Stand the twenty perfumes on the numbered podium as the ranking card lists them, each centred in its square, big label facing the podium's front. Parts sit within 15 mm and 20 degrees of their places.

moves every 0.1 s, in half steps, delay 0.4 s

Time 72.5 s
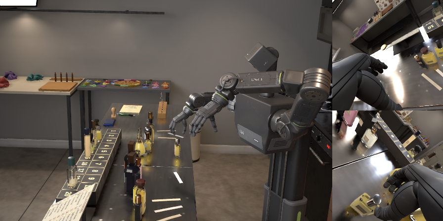C516 R517681781499600500403499474039t512513605i518565606m503565605r490566602l476567592e610638807 L532621614500600500593500537081t513510603i518411604m503411605r489410602l476412586e619569584

hold
hold
hold
hold
hold
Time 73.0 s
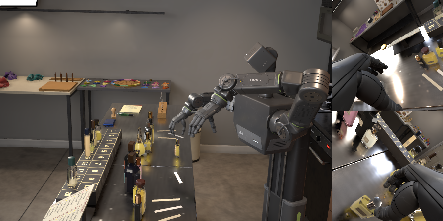C516 R516681780500600500403500474039t512513605i518565606m503565605r490566602l476567592e610638807 L532621613500600500593500537081t513510603i518411604m503411605r489410602l476412586e619569584

hold
R502524500
R502550498e496484504
R502570498e493474509
R502574500e483468511
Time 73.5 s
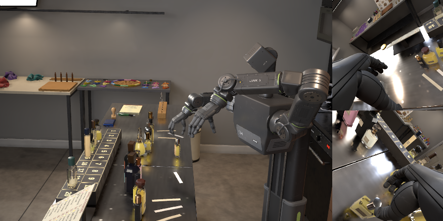C516 R516681780500600500403500474039t512513605i518565606m503565605r490566602l476567592e610638807 L531621613500600500593500537081t513510603i518411604m503411605r489410602l476412586e619569584

R502566500e483482509
R502552500t501503500i500496500m500497500r500497500l501498500
R502538500t501509500i500491500m500492500r500491500l501492500
R502524500t500512500i500488500m500488500r500488500l500489500e490498503
R502514500t500510500i500493500m500492500r500492500l500490500e490494503
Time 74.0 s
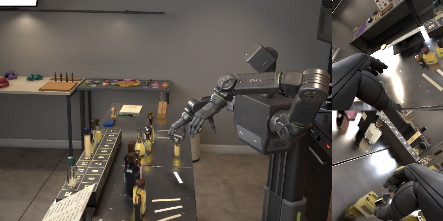C516 R516692780500600500403500474039t512513605i518565606m503565605r490566602l476567592e608634808 L531621613500600500593500537081t513510603i518411604m503411605r489410602l476412586e619569584

Rt500504500i500495500m500495500r500494500l500495500
Rt501510497i499492498m500498499r500494500l500494500
Rt504530487i499482493m500493497
Rt506542474i499475487m501489494r501493497
R502496500t505538478i499477489m501490495r501492497
